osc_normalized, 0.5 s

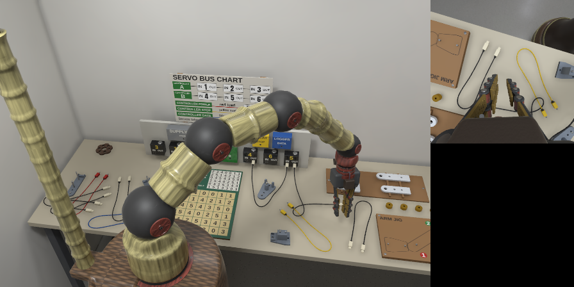R 542 -489 95, -16 -6 -99, -40 92 1, 21. Base. Camera -543 -373 1264, 74 24 -63, 27 -96 -5

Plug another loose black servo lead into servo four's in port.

[-0.200, -0.161, -0.047, -0.003, 0.005, -0.583, 0.68, 0.000, 0.000, 0.000]
